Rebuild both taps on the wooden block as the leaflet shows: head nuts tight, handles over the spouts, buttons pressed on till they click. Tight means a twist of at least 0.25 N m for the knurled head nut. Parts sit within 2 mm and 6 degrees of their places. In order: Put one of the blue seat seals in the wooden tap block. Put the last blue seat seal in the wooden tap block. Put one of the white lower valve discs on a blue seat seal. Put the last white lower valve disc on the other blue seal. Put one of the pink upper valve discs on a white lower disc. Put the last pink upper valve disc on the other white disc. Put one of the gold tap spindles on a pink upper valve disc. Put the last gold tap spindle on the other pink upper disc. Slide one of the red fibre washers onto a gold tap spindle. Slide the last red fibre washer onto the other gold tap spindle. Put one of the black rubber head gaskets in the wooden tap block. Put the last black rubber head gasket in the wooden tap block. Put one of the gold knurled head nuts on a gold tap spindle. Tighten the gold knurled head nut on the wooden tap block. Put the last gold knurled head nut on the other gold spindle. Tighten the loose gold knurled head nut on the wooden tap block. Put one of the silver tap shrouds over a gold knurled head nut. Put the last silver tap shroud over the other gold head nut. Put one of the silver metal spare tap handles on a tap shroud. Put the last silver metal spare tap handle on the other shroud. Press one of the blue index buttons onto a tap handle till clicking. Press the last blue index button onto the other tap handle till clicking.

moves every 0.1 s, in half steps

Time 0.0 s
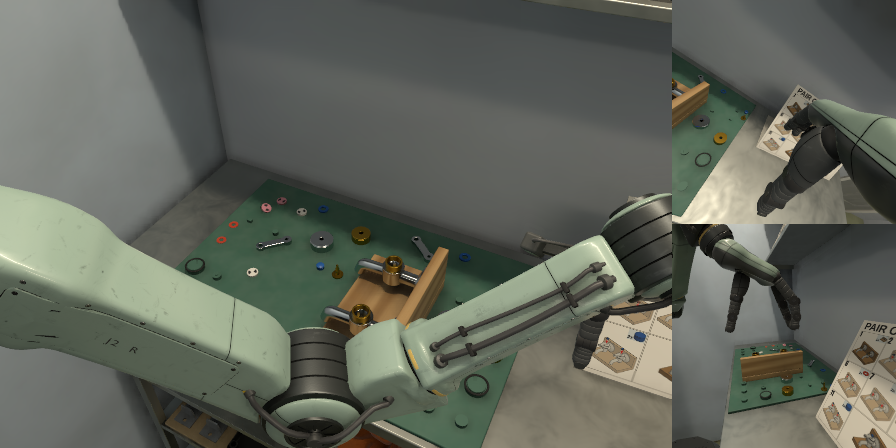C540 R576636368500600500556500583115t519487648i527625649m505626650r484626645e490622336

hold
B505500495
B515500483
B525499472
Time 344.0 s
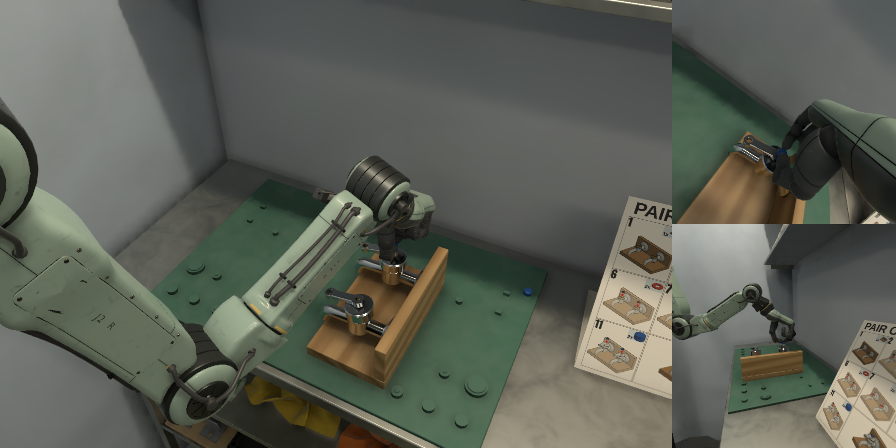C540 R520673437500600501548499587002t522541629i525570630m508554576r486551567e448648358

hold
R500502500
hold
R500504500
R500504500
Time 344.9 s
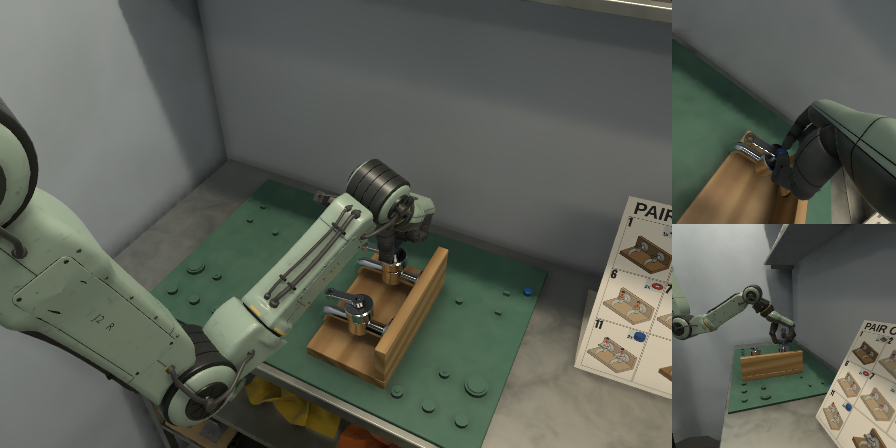C540 R521674437500600501548499587001t524541628i524570631m508554576r486551567e448649358

hold
hold
hold
R500502500
R500506500
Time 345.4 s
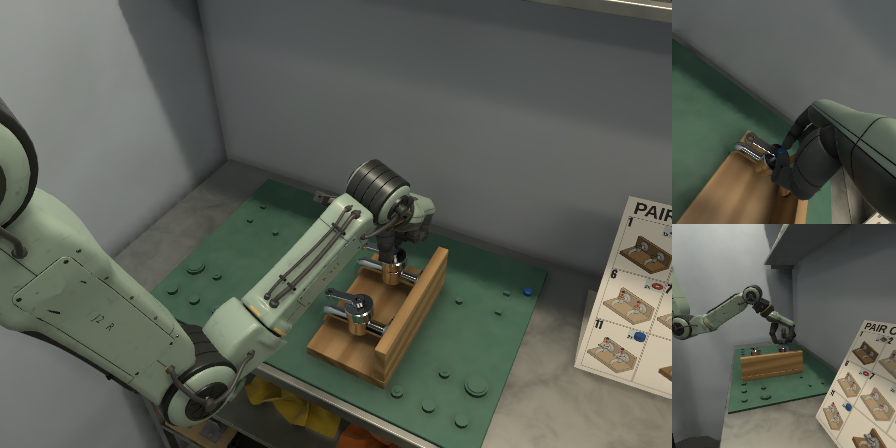C540 R521674437500600501548499587001t524541628i524570631m508554576r486551567e448649358

R500506500
R500506500
hold
hold
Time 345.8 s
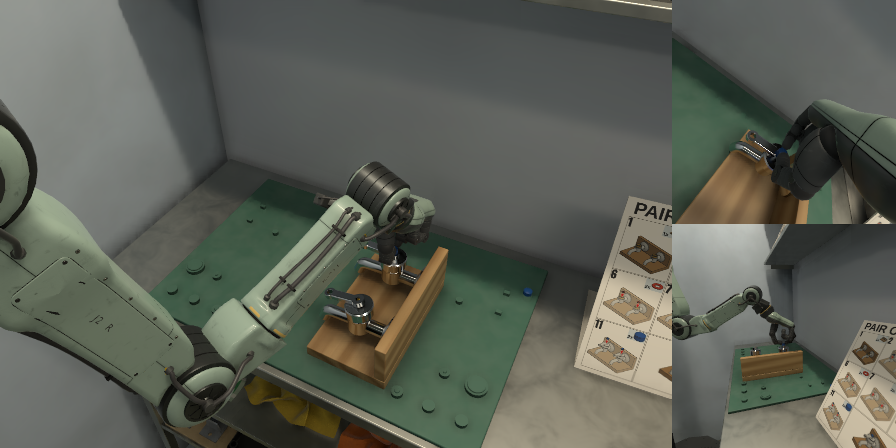C540 R521675437500600501548499587001t524542628i524570631m508554576r486551567e448649358

R500500500
R499498502t500504499
R499494502
R500492500
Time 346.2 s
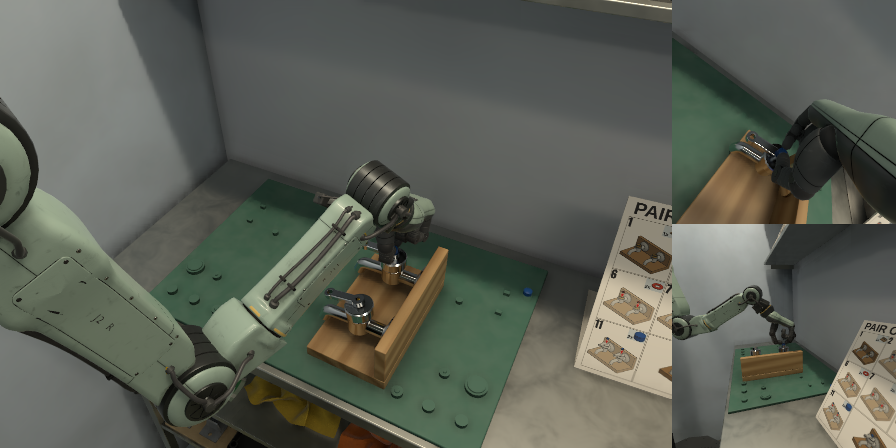C540 R520675437500600501548499587001t523542628i524570631m508554576r486551567e448649358

Ri501495498
hold
hold
Rt500505498
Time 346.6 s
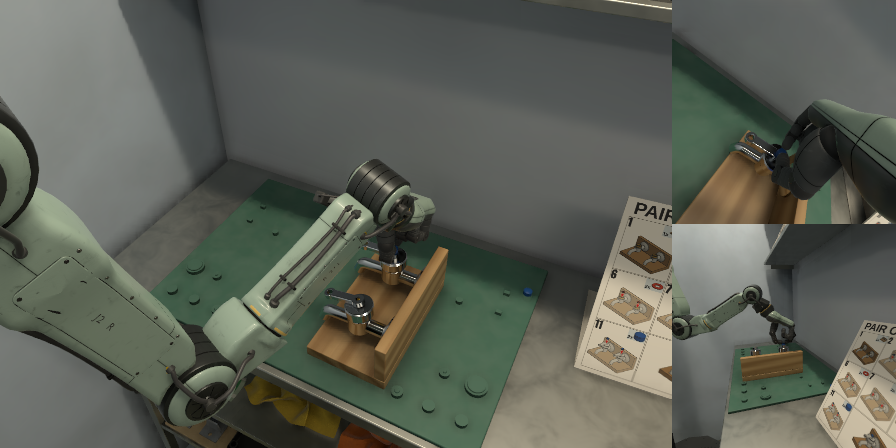C540 R521674437500600501548499587001t523541629i524570631m508554576r486551567e448649358

R500500500t500503499i501497499
R500504500t500501500i500499500
R500506500t500499500i500501500
hold
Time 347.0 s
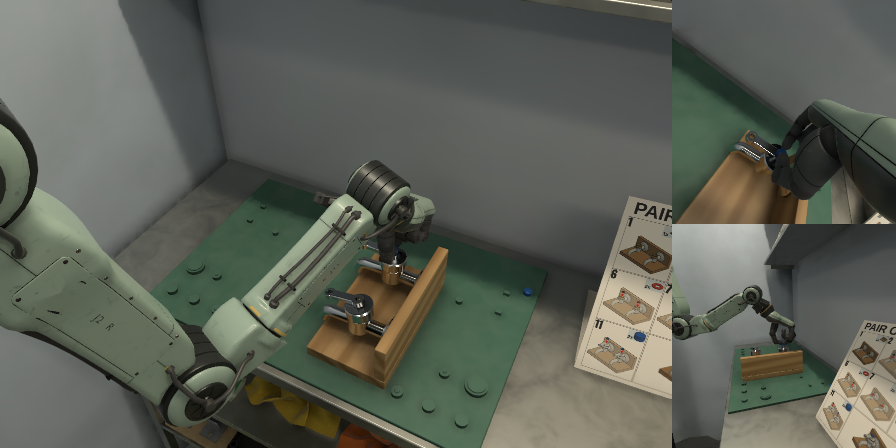C540 R521674437500600501548499587002t523541629i524570631m508554576r486551567e448649358

Rt500498500i500502500
Rt500498500
Rt500495500i499504500
hold
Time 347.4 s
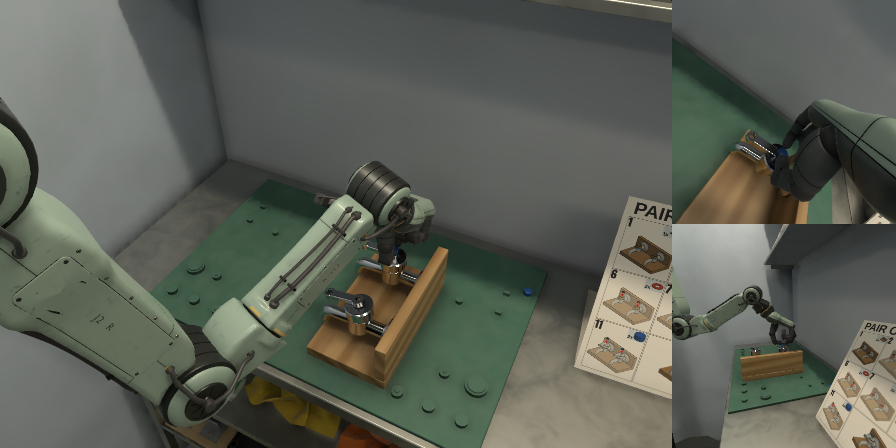C540 R521675437500600501548499587007t523537629i524573631m508554576r486551567e448649358

R500496500t500498500i499504500m500499504r500499504
R500490500m500500507r500498506
R500484500t499501500m500500507r500499506
R500478500i500500499m500500507r500499507
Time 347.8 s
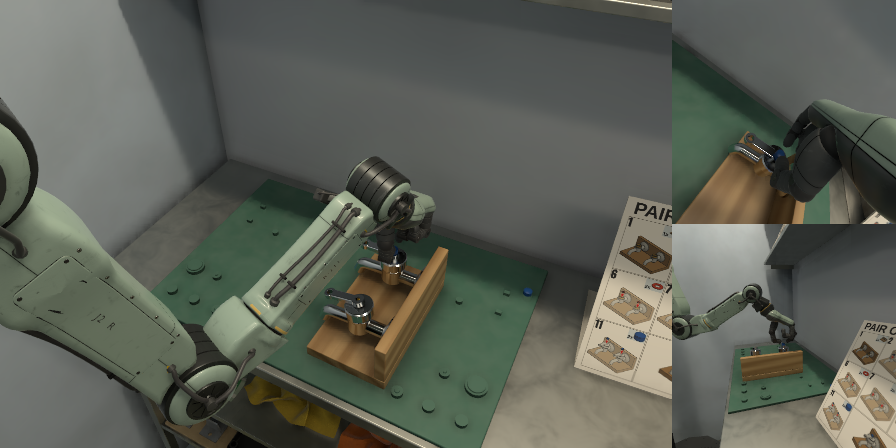C540 R521672437500600501548499587009t523537629i523576631m508554583r486550573e448649358

R500480500m500499506r500499506
Rm499499505r500499505
R500498500
Rm500500501
hold
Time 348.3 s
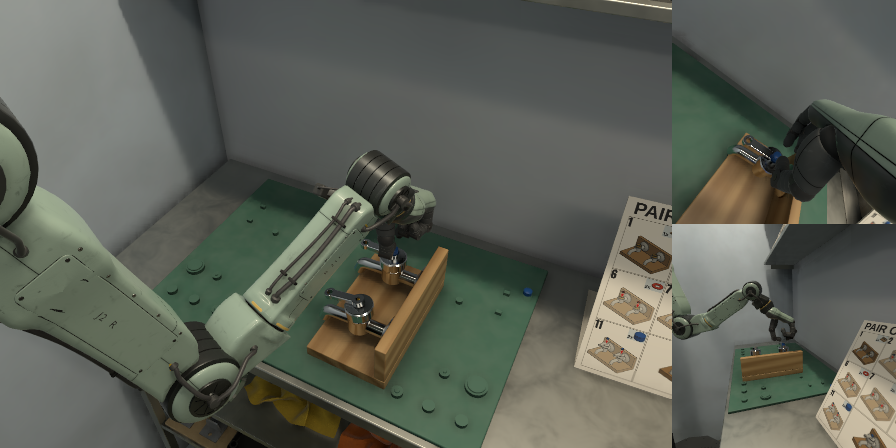C540 R521670437500600501548499587008t522537629i523576630m508552589r486549579e449648359

R503496500
R511492499
R525490498500502500500
R544496498499504502500t500502499i500497499m500500499r500500499
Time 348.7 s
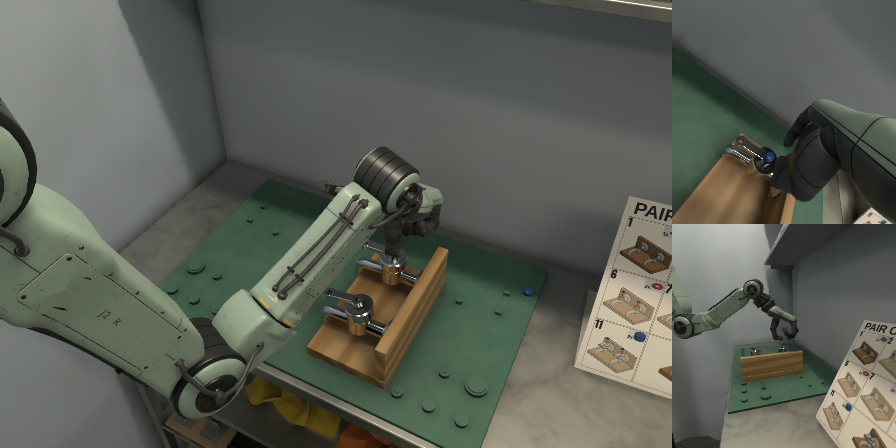C540 R525669437500600501549500587008t522537629i523576630m508552589r486549579e451647360

R562504498500508500500t500500499i500499500m500500501r500500501
R579512496500510500500t500502499i500498499m500500499r500500499
R590518495498514499500t500504499i500497499m500500497r500500497
R596522495498518499500t500499500i500500501m500500501r500500501
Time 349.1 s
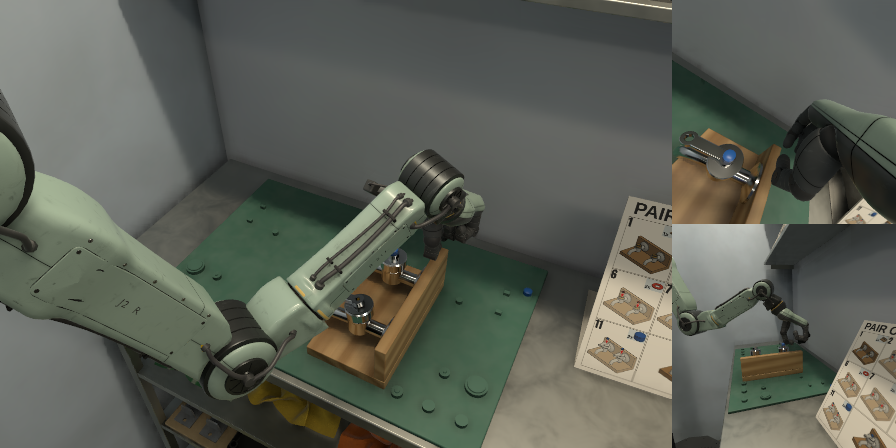C540 R540671436499600500556501583005t522539628i524574630m508552588r486549578e461643363

R598528496501518498500t500499501i500501501r500500502
R598532496501518498500t500498501
R595536496500518497500
R593540495500520497500
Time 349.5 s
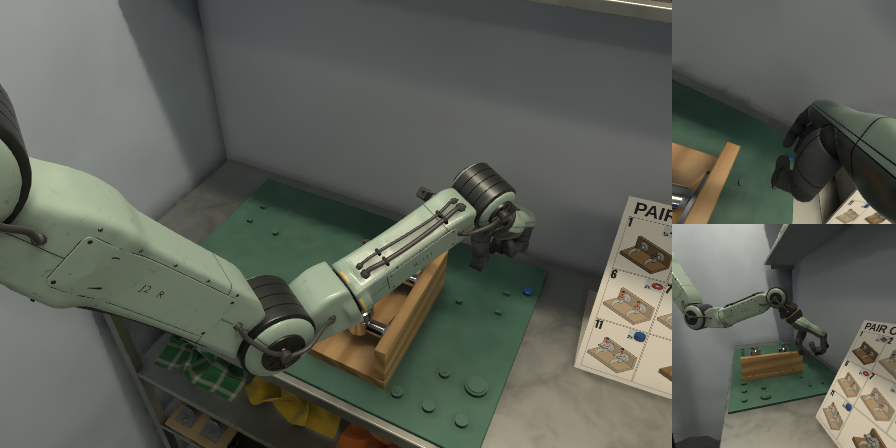C540 R564680435498600499568502574006t522538629i524575631m508552590r486549580e473637367

R588544496500518497500
R579546496501514496500
R565544497501512496500
R549540497
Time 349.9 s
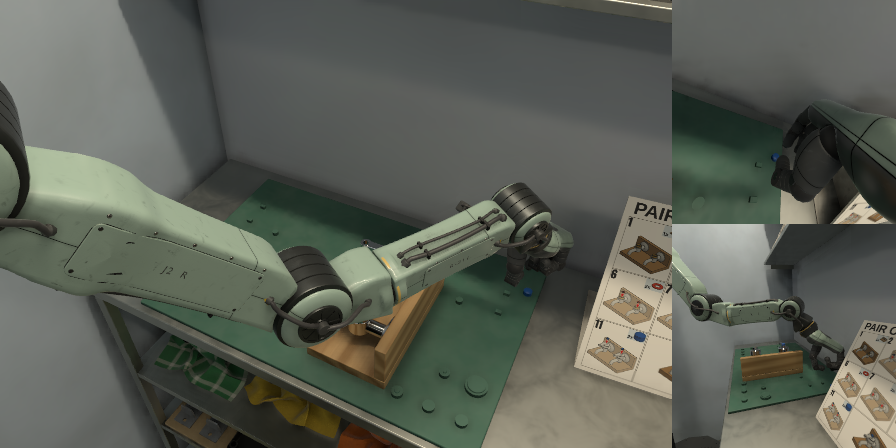C540 R581690435498600499575502566006t522538629i524575631m508552590r486549580e485628371

R537532497500504497500
R524524499
R513516500
hold
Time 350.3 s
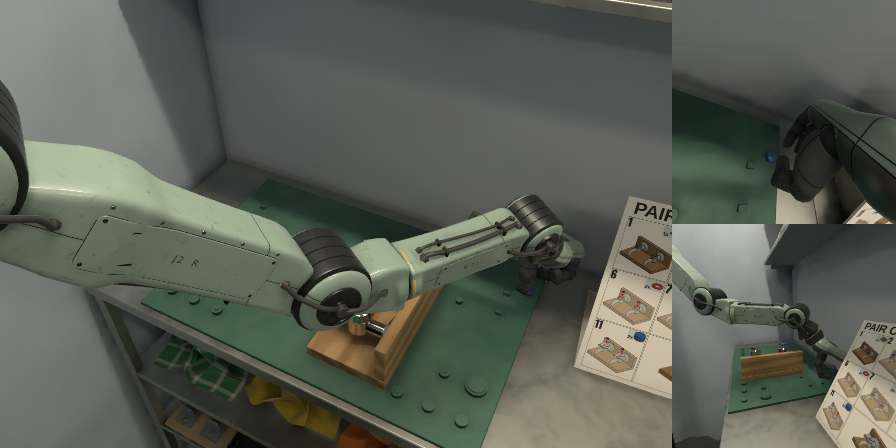C540 R586694434499600499576501565006t522538629i524575631m508552590r486549580e491622373

hold
hold
hold
R497510503501500498500
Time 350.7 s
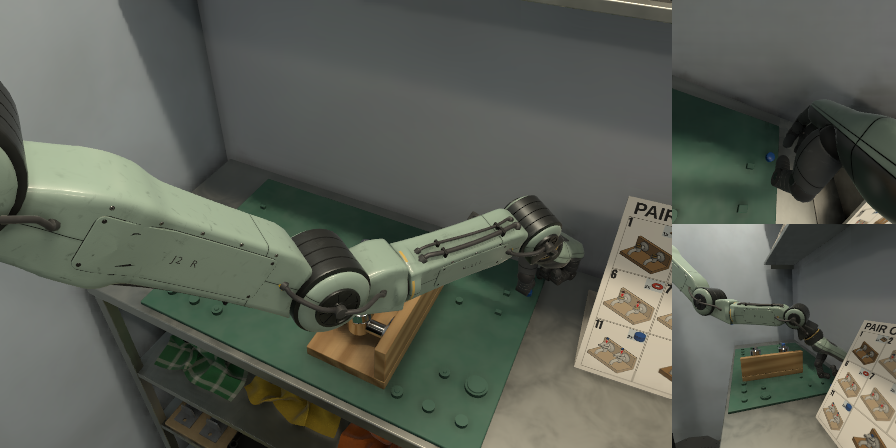C540 R586694434500600499576501565006t522538629i524575631m508552590r486549580e491622373

R495520506
R494526508
R496526507501500498500
R497522503
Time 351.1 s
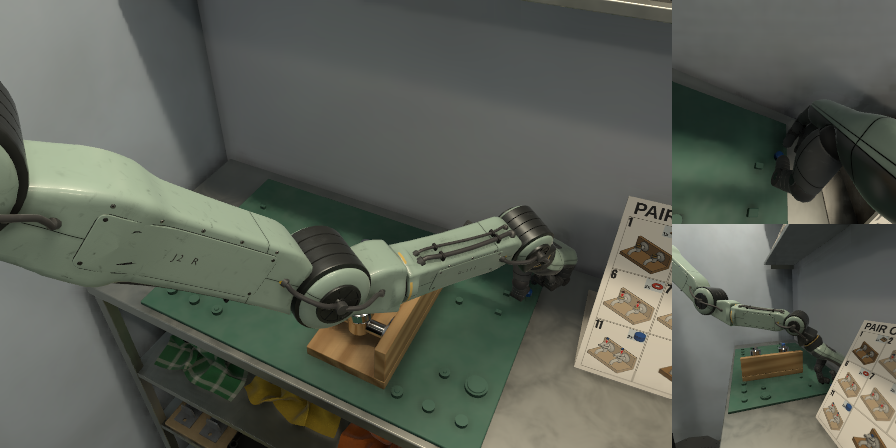C540 R584700436500600500576500566006t522538629i524575631m508552590r486549580e491622373

R500516500
R501510498
R501508498
hold
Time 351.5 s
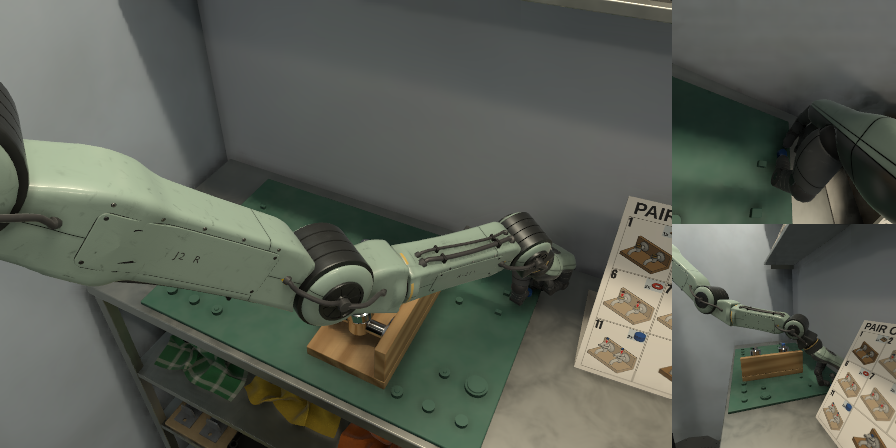C540 R585703436501600500576499565006t522538629i524575631m508552590r486549580e491621374

hold
Rt500502500i500498500
Rt500506500i500495500
Rt500505500
Rt500504500i501495500
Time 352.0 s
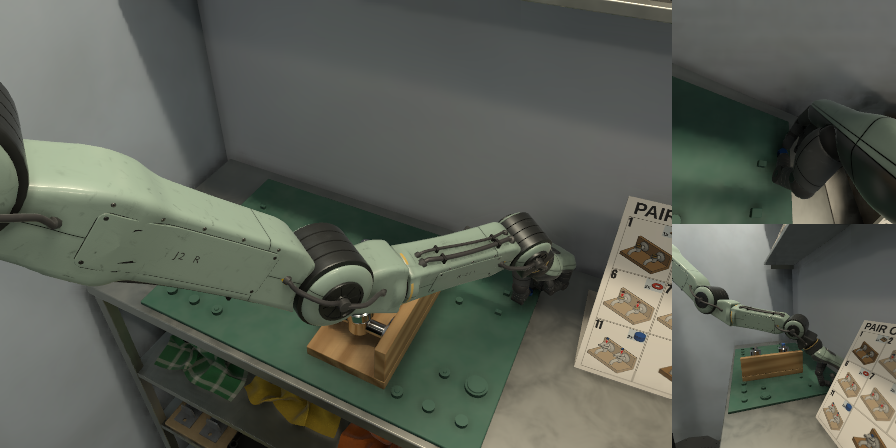C540 R585702436501600500576499565001t522542629i524571631m508552590r486549580e491621374

Rt500499499i500499499
Rt500501498i500497498m500500498r500500498
Rm500499496r500500496
Rt501504499i501496499
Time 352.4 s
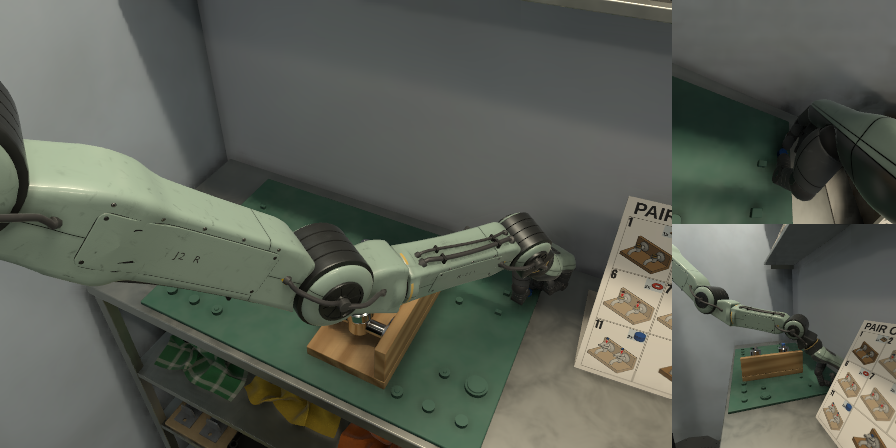C540 R585703436501600500576499565001t522541628i524570630m508552587r486549577e491621374

Rt501504499m500500496r500500496
R499496502m500500496r500500497
R499490502t500505498i500496498m500500496r500500497
R500486500m500500496r500501497
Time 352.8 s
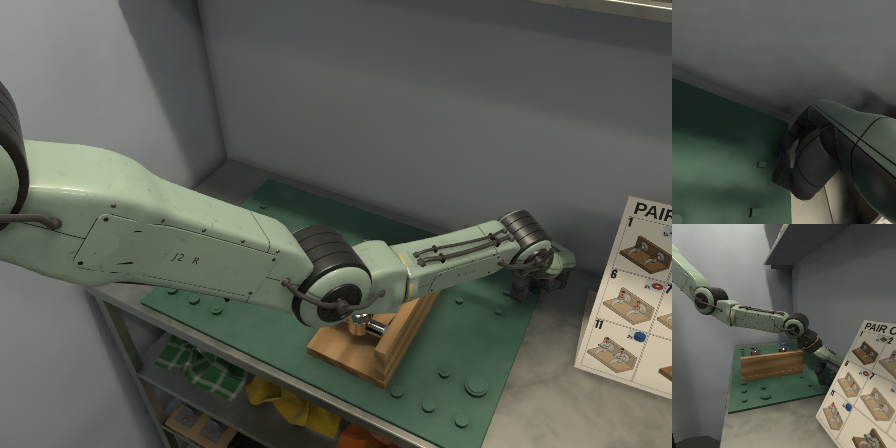C540 R584701436501600500576499566000t522541629i524570631m508552582r487549573e491622374

R500484500i501495498m500500496r500501497
R500488500
Rm500501497r500501497
hold
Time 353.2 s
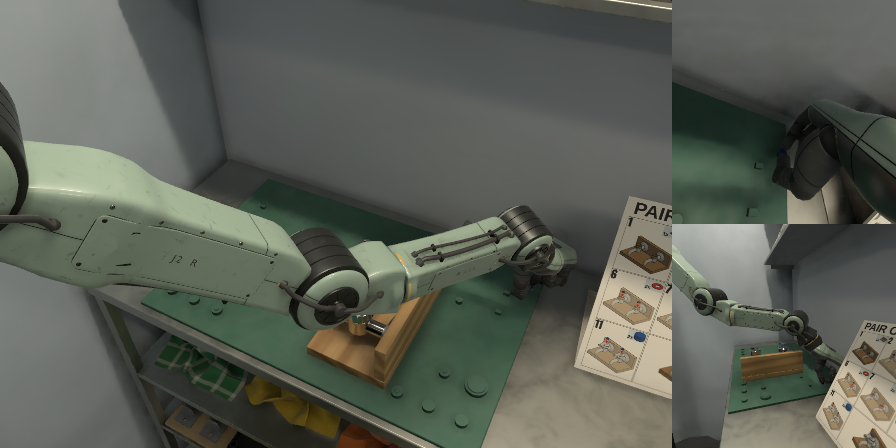C540 R584699436501600500576499565001t522541629i525570631m508552578r486550569e490622373

hold
R500490500t501505498m500501498r500501498
R498478499
R493466496
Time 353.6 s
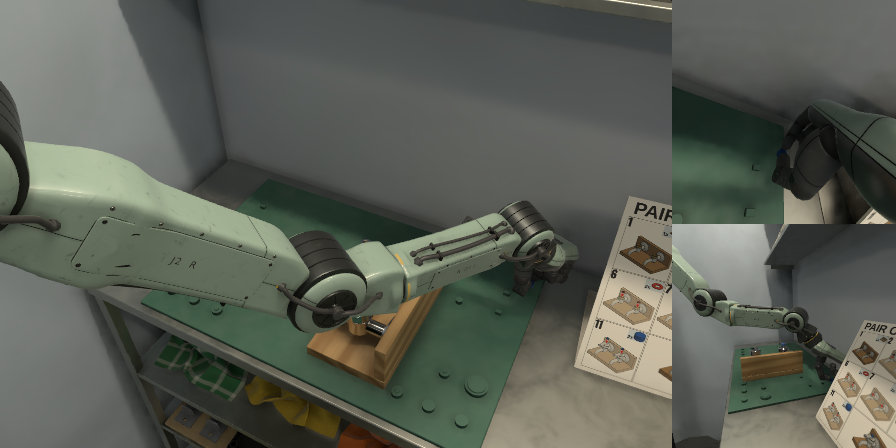C540 R584697436501600500576499565001t522541629i525570631m508553576r486551567e489623373

R484456494
R471450491
R459454486
R450456484
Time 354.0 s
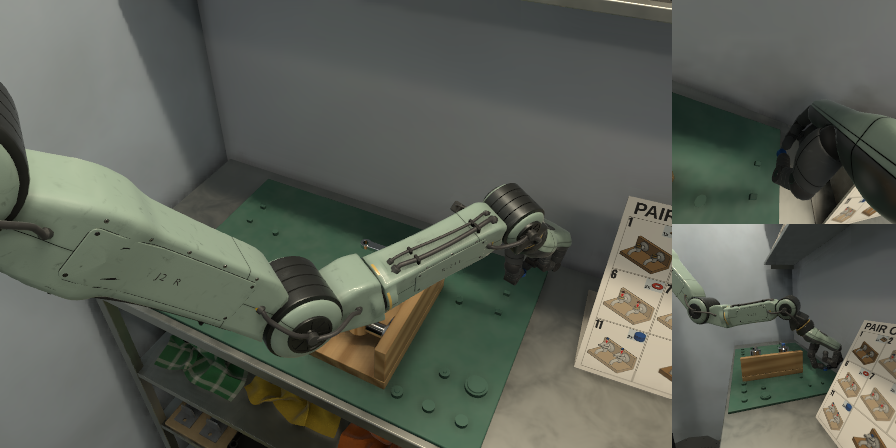C540 R577685433501600501576499565001t523542629i525570631m508554575r486551567e482631369

R440458481
R433462477
R423464474
R410466471
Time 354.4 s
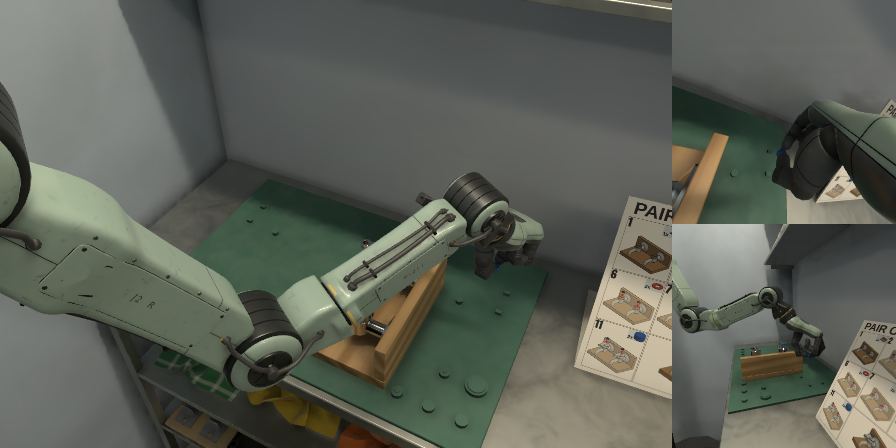C540 R561677428502600501576498565001t523542629i525570631m508554575r486551567e469640364

R402470470
R401472469499500504500
R402476467
R402482467
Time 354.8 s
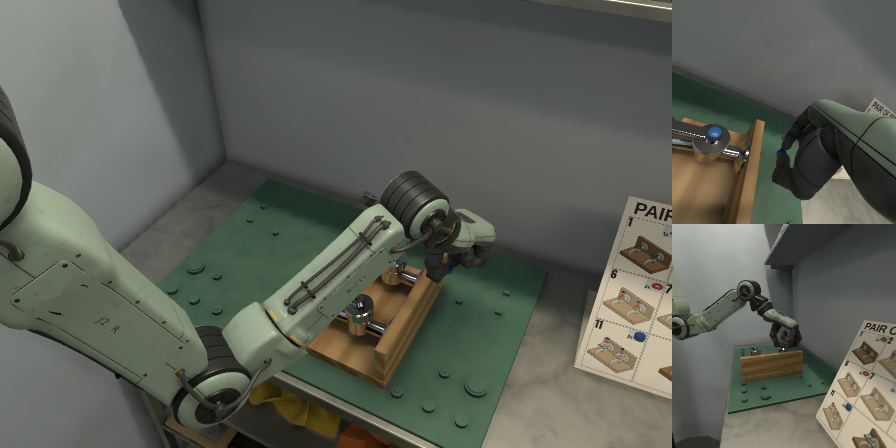C540 R542671421501600501576498565001t523542629i525570631m508554575r486551567e454647356

R399486467
R399488467
R404494468
R412500470
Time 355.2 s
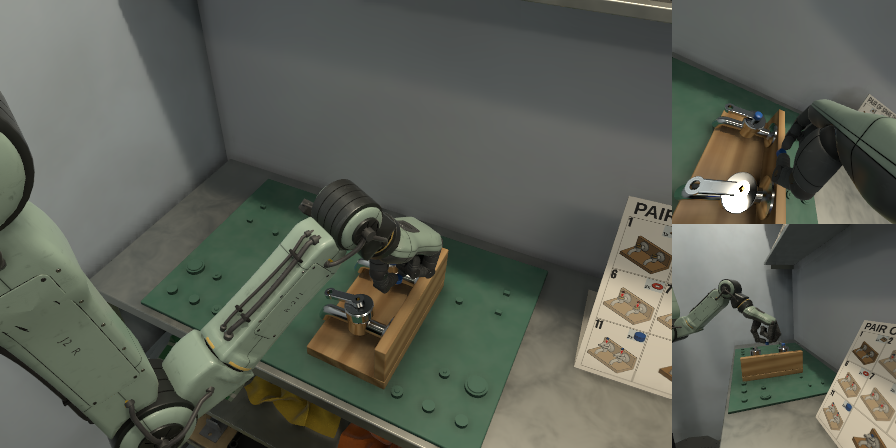C540 R518668413501600501576499565001t523542629i525570631m508554575r486551567e437652347

R426504476
R440508481
R456510487
R471510491
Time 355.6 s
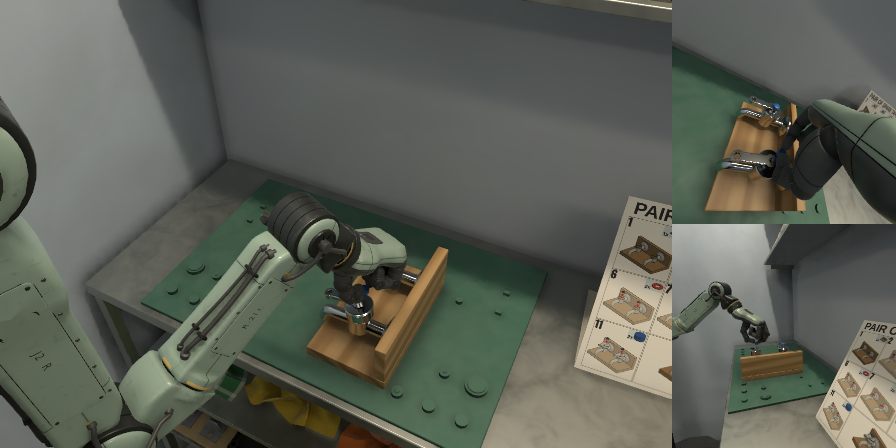C540 R506670409501600501576499565001t523542629i525570631m508554575r486551567e426653340

R485508496
R496508499
hold
R500502500
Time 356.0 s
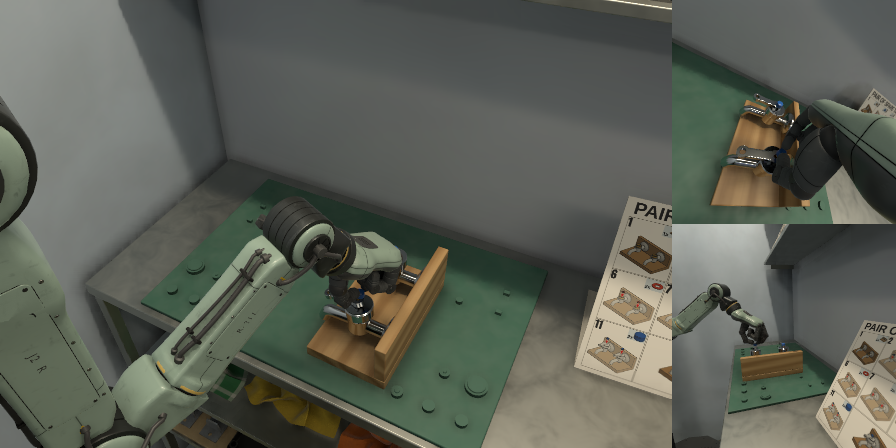C540 R504671409500600500576500565001t523542629i525570631m508554575r486551567e424653338

hold
hold
R499504502
R499508502
R498506499
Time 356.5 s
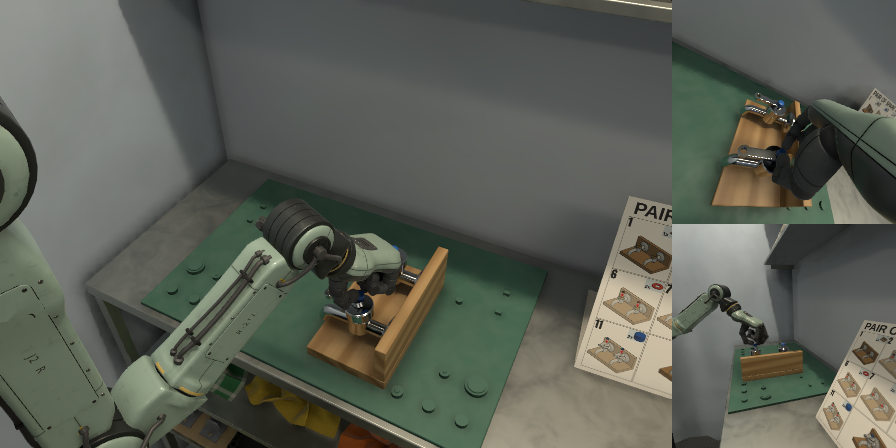C540 R504672409500600500576500565001t523542629i525570631m508554575r486551567e424653338

R498504499
hold
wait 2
R500502500
R500504500
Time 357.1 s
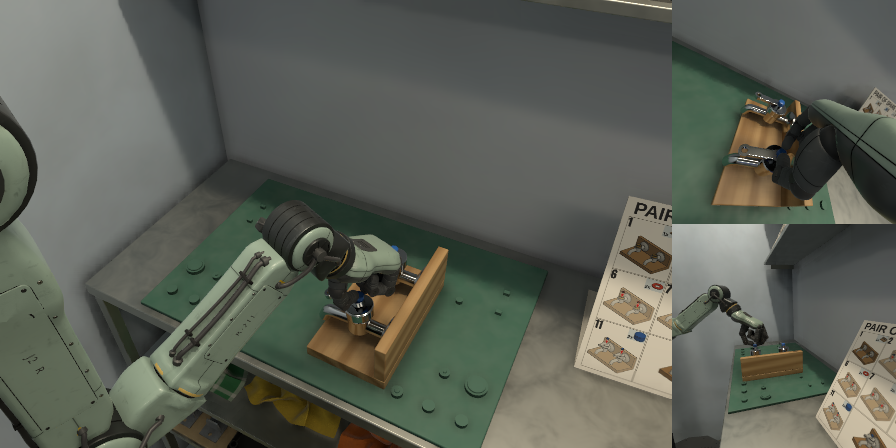C540 R504672409500600500576500565001t523542629i525570631m508554575r486551567e423653338

R500506500
R500506500
R500504500
R500504500
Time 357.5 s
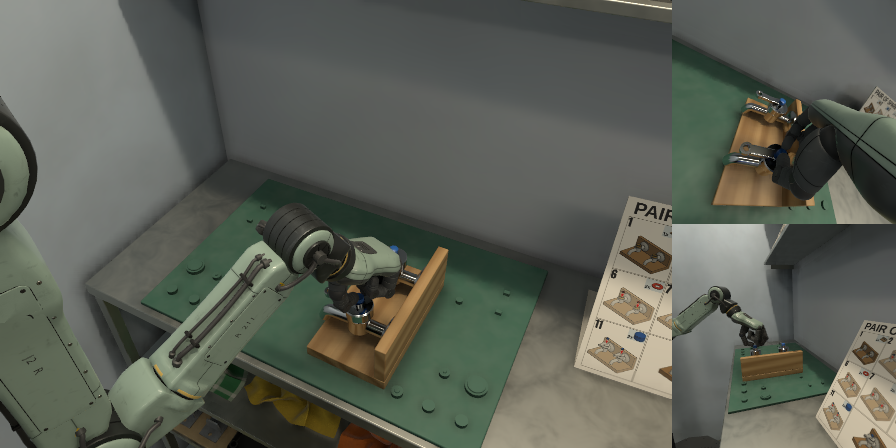C540 R504674409500600500576500565001t523542629i525570631m508554575r486551567e423653337

Rt501504499i501494497
hold
hold
R500504500
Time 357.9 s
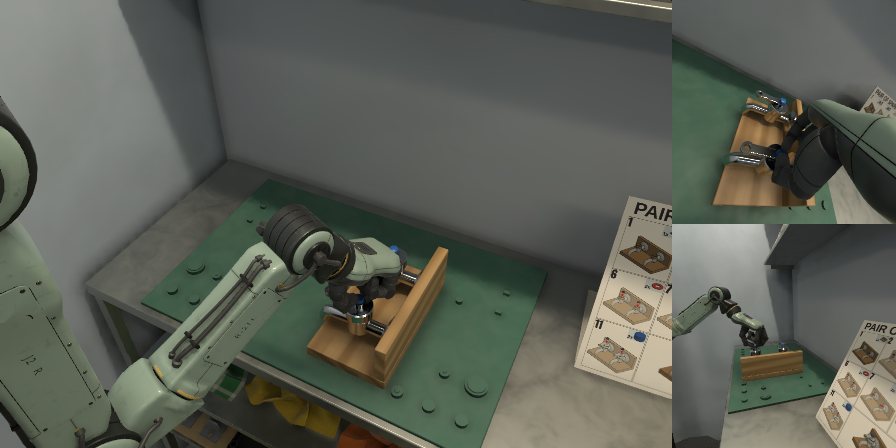C540 R504674409500600500576500565001t523541629i525569631m508554575r486551567e423653337

R500508500
R500508500
R500508500
R500508500497500500500
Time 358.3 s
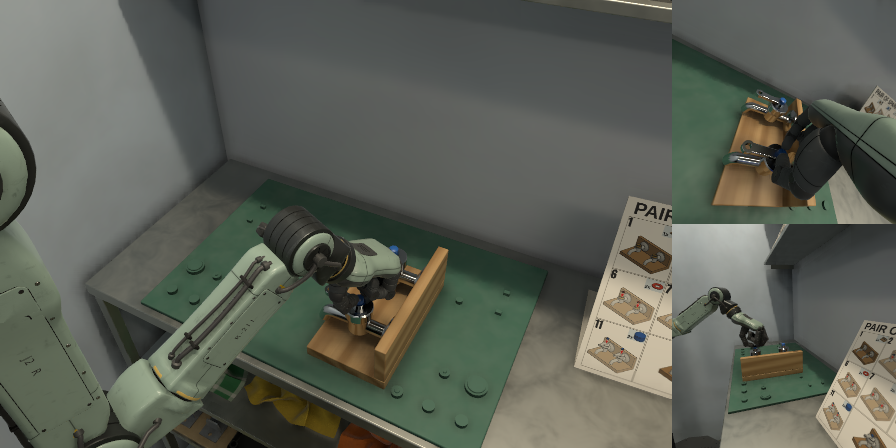C540 R504674409500600501576499565001t523541629i525569631m508554575r486551567e423653337

hold
R500504500
R498500499
R498498499
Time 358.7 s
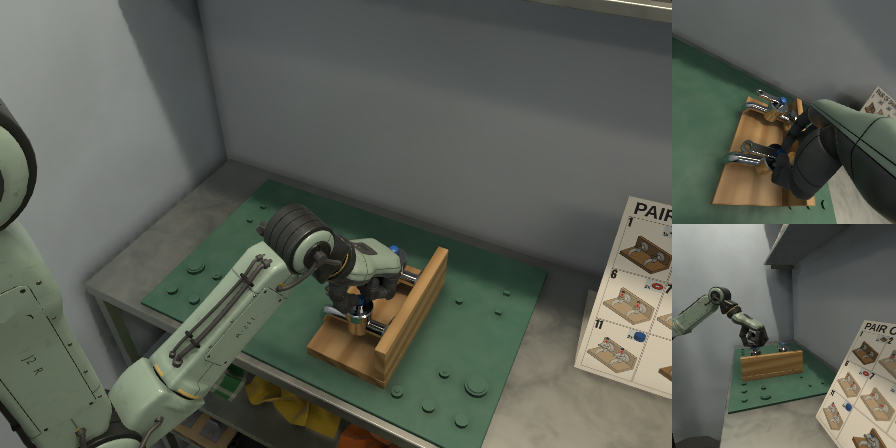C540 R504674409500600500576500565001t523541629i525569631m508554575r486551567e423653337

R500496500
hold
hold
hold
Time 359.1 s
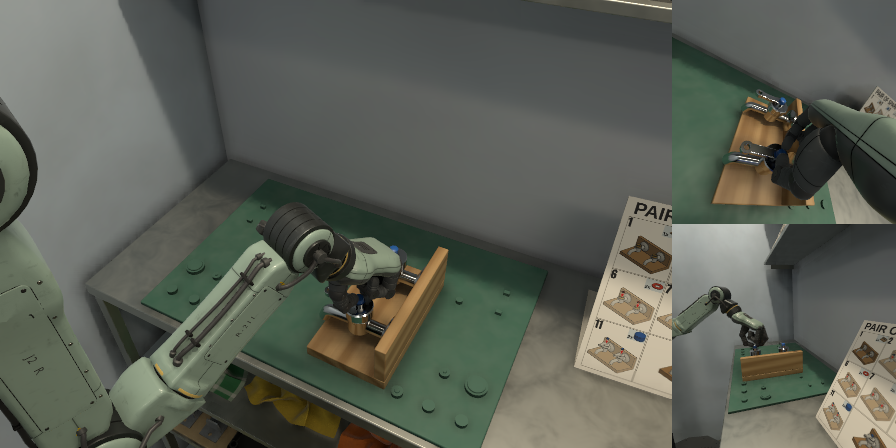C540 R504674409500600499576500565001t523541630i525569631m508554575r486551567e423653338

R500504500
R500510500
R500510500
R498512499
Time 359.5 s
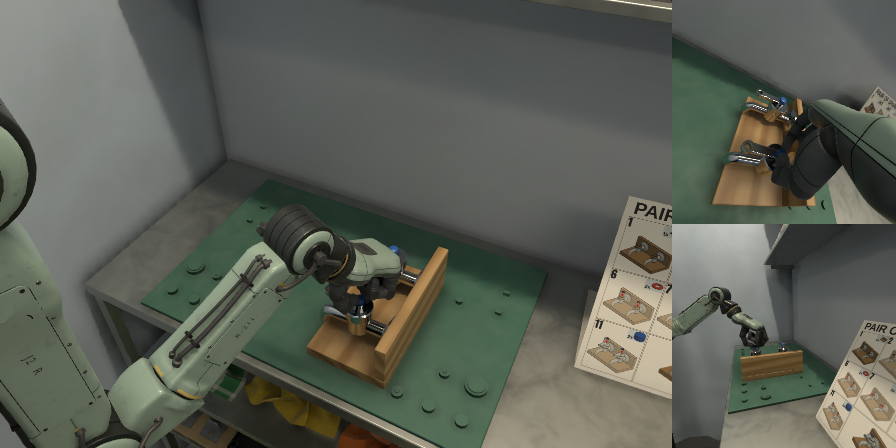C540 R504675409500600500576500565001t523541629i525569631m508554575r486551567e423653337

hold
hold
R500506500
R500500500
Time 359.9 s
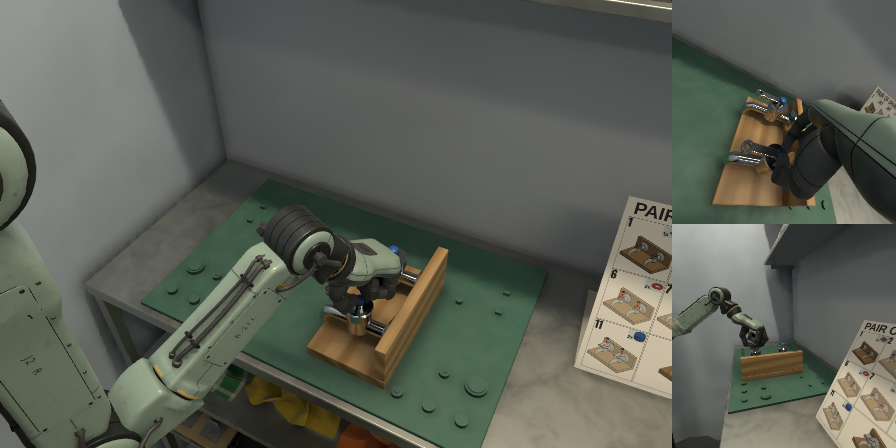C540 R504675409500600500576500565001t523541629i525569631m508554575r486551567e423653337

R500498500
R500496500
hold
hold
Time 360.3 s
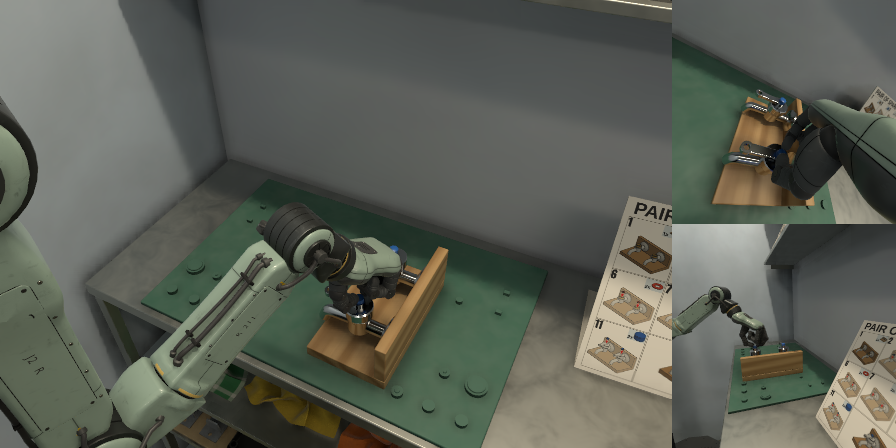C540 R504674409500600499576500565001t523541629i525569631m508554575r486551567e423653338

hold
R500506500t499505497i500496497
R500512500
R498512499
